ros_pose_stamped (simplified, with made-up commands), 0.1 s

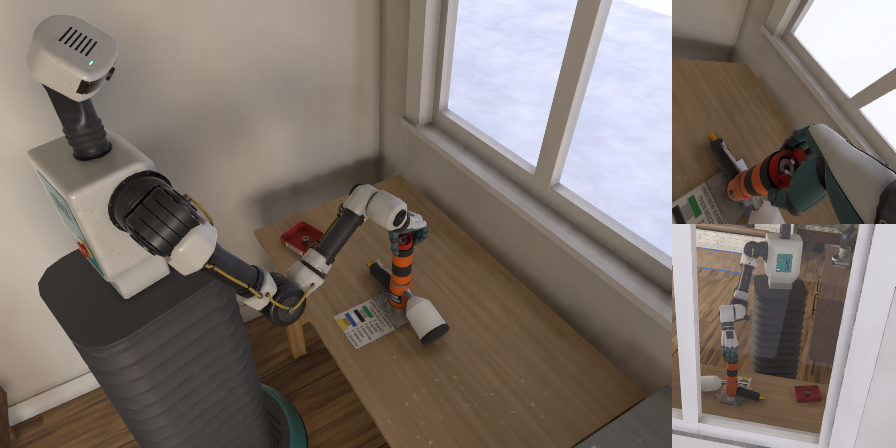R 552 -284 258, 0 1 -100, 98 18 0, 49, tips 14 15 124, 21 79 125, 3 79 126, -12 72 122, -27 74 109. Base. Camera -222 -911 1213, 49 56 -66, 72 -69 -5
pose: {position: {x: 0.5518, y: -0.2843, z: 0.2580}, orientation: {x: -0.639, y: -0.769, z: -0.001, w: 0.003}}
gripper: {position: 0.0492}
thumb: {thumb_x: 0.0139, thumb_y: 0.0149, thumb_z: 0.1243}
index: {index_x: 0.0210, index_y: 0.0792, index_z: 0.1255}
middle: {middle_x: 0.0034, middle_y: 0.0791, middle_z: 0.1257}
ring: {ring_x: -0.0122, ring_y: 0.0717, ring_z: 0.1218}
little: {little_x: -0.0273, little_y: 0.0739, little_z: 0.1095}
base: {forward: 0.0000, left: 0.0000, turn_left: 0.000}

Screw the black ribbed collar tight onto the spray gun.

pose: {position: {x: 0.5524, y: -0.2835, z: 0.2576}, orientation: {x: -0.801, y: -0.599, z: 0.003, w: 0.003}}
gripper: {position: 0.0342}
thumb: {thumb_x: 0.0192, thumb_y: 0.0548, thumb_z: 0.1121}
index: {index_x: 0.0202, index_y: 0.0555, index_z: 0.1204}
middle: {middle_x: 0.0040, middle_y: 0.0648, middle_z: 0.1225}
ring: {ring_x: -0.0122, ring_y: 0.0714, ring_z: 0.1217}
little: {little_x: -0.0272, little_y: 0.0738, little_z: 0.1095}
base: {forward: 0.0000, left: 0.0001, turn_left: 0.000}
